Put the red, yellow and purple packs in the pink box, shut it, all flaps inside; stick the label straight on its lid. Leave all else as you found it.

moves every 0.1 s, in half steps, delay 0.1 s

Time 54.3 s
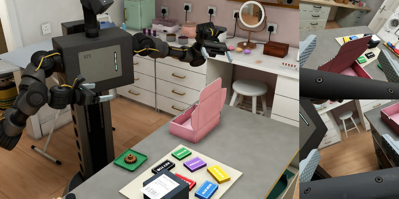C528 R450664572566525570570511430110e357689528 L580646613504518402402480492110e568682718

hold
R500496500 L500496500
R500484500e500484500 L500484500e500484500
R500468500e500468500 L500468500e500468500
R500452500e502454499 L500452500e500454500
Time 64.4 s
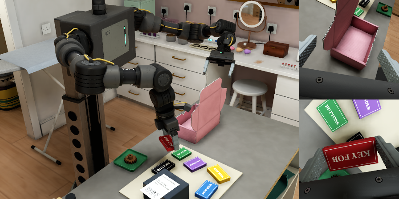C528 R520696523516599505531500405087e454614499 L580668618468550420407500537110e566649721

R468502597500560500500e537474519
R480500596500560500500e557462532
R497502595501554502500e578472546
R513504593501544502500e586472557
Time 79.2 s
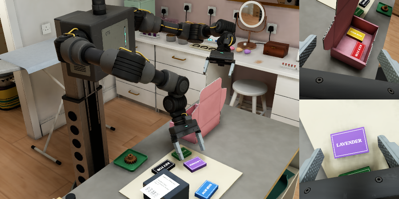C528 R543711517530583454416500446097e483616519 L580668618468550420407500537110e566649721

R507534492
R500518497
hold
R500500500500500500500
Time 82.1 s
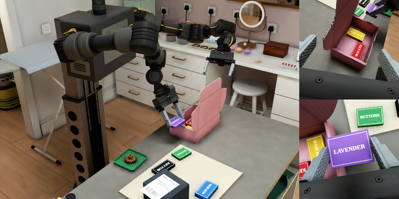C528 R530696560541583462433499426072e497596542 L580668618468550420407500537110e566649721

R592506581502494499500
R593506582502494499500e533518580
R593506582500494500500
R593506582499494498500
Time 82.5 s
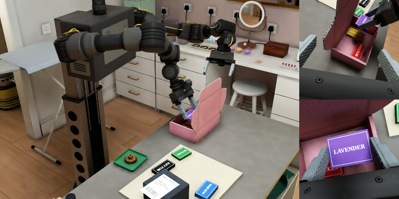C528 R549698576542583464435499424072e504600556 L580668618468550420407500537110e566649721

R585504576500494497500e523534573
R558502549e514528545
hold
hold
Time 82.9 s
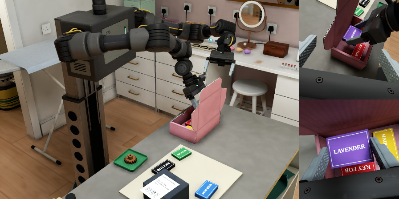C528 R564699589543583465437500422072e509606571 L580668618468550419407500537110e566649721

hold
hold
R504534499
R508568497
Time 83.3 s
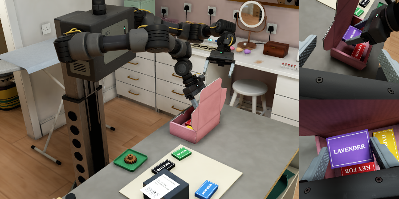C528 R563699589544583465438500422072e509606570 L580668618468550420407500537110e566649721

R508588494e508580501
R507582492e503582498 Le500500500
R504564495e497574492
R500542497500500500512e497552492
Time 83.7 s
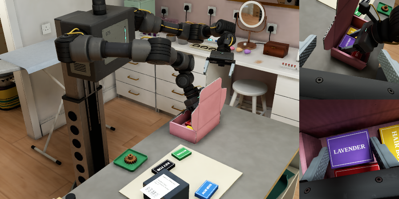C528 R565716588543583465438500422072e510620571 L580668618468550420407500537110e566649721

R499520498e496534495
hold
hold
hold
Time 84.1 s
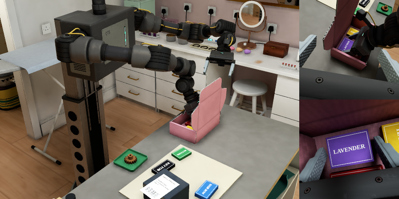C528 R565720588543583465437500422084e509627569 L580668618468550420407500537110e566649721

hold
R495460504 L503506490519512488468e521446471
R492420506 L509514483536522478460e540394437
R492396506 L514514479547528472460e542362410
R490402500e497410502 L517518479548526474460e527368397
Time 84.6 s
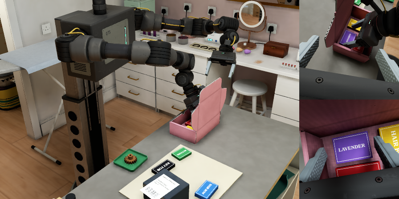C528 R564710589544583465438500422084e509622568 L581670616465564431411502546094e570639715

R485406494498496501500e492400499 L526516478542522476460e512384390
R479414486498488504489e482396483 L535518476534518479461e497406384
R471430472499468508500e468410439 L544522472526514485500e487428381
R465442454500448513481e454424400 L547522466520512487500e477442381
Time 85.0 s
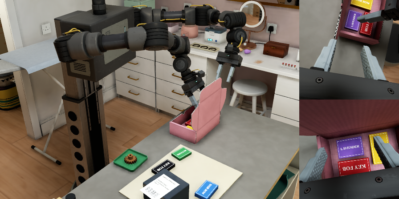C528 R561692587544583467442499418076e508603566 L587674611468584456420501560037e573616694

R457450440499436516500 L532514473e482464421
R452456434499434518490 L513504485506502495500
R449456436499434518500
R451456442498434517491
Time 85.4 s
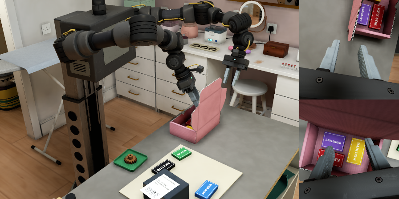C528 R552682575545588485481493402054e496590545 L593676607471589464422500563034e570608678

R450454438499434516500
R450458435501434517491
R452462434501434517500 L498502497
R459466436498434517500
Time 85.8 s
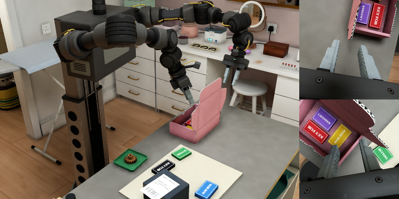C528 R542673563537593504527493404036e478584523 L593676607471589464422500563034e570608678

R479482443499438516500e458488472
R504498449499442516500
R526516452498446514500
R538526458498452511497
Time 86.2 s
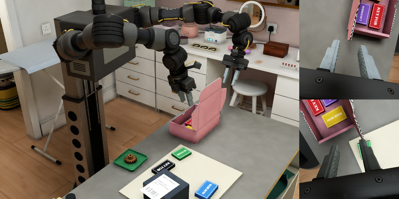C528 R539670552523596516565497424036e469582516 L592676607471589464422500563034e570608678

R529522473499468508500
hold
R500500500
R497498502
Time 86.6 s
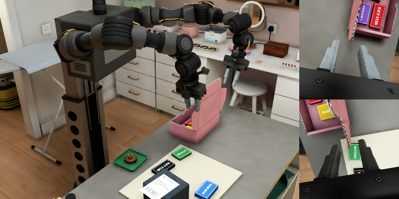C528 R544674547515597519578501437033e475584520 L593676607471589464422500563034e570608678

hold
hold
hold
hold
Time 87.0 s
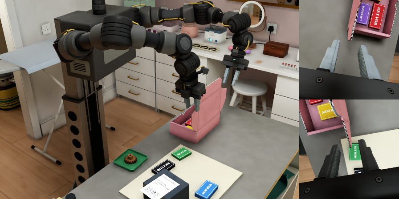C528 R544674547515597519578500437033e475584520 L593676607471589464422500563034e570608678

R500514503 L491518492
R502530506 L482538483497500500500e501520504
R505542506 L480552477
R506542505 L484550479
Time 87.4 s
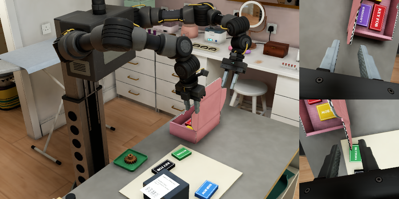C528 R544677548515597519578500437033e476586520 L590681605471588463422500563034e570610678

R504536505 L487542483
R502530506500500500467 L487532487500500500466
R501516504 L492514493
hold
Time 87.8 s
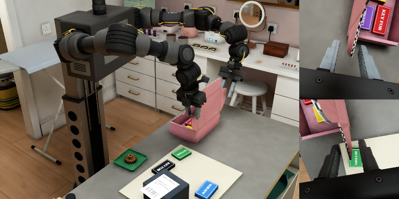C528 R545684549515597519578500437033e478591520 L588689602471588463422500563028e571615677

hold
hold
hold
R497500500500504500500 L498500501500498500500
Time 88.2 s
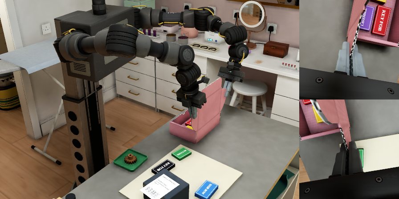C528 R545684549515597519578500437002e479592520 L588689602471588463422500563002e570616677

R495500504500520500500 L494500505500482500500
R492500509500540500500 L489502508500462500500
R487500515500558500500 L481502512500442500500
R486500521500570500500 L476502511498430501500
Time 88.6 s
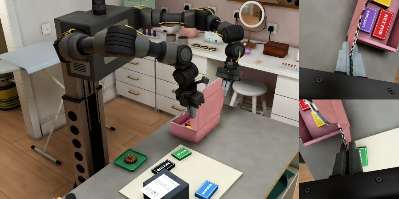C528 R544684550518597516565500424002e478592519 L586689603478589459413500549002e572618683

R487500523499576498500e504498505 L472502509497424500500
R489500526499580496500e514494515 L469502506496420498500
R491502527498580494500 L467502503493420498500
R493504530497580492500 L466504501492420496500
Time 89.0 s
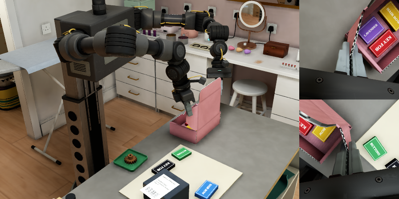C528 R542685555526597503518498402002e478592519 L581689604503588452400502497002e573625697

R495506529497580490500 L468506497490422493500
R496506531497580487500 L468508494487424493500e497506450
R497508530497576482500 L471508492484432492500e497480434
R498508527497568482500 L474510492484442492500e495456421
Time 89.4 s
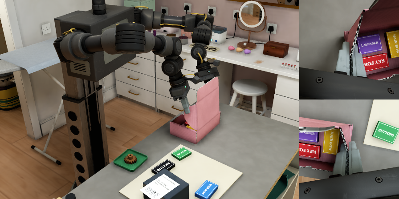C528 R541685561531594485464497407002e486592527 L575690604533583454416504446002e573628694

R499506518499544488500 L484506495488464494500e494460442
L493504498496486498500
hold
hold
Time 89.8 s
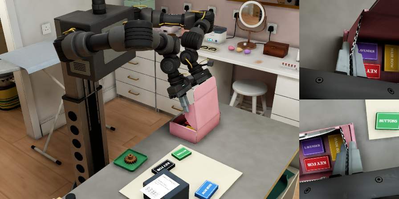C528 R541686564533591475441499419002e492592536 L572691603545579457429502429002e572621683

hold
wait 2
R503500500 L502502499 B499500500
R504500499 L506502498 B498500500
R508500497 L508502497 B496500500
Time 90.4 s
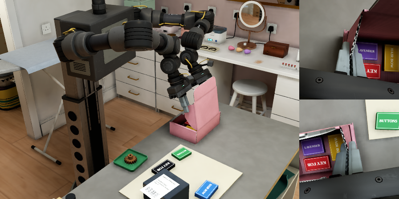C528 R541686564533591475441499419002e492592536 L572691603545579458429502429002e572621683

R509500496 L511502494 B494500500
R512500493 L514502492 B493500500
R517500492 L516502491 B492500500
R520500490 L520502490 B490500500
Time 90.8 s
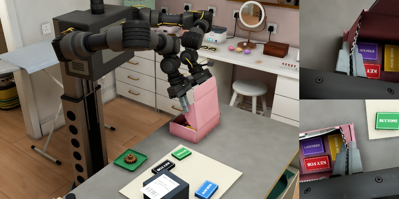C528 R541686564533591475441499419002e490593537 L572691603545579458429502429002e570622684

R522500489 L523502487 B488500500
R523500487 L523502487 B487500500
R526500488 L526502488 B486500500
R527500487 L527502487 B485500500
